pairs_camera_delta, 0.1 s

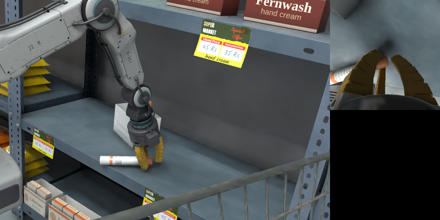R -47 158 1113, 13 83 55, 99 -13 -5, 31. Camera 572, 12 -93 -36

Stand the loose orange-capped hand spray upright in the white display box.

position x=-3 y=-31 z=-11 rotation rx=-0.3 ry=-1.9 rz=-0.8 grip=-10
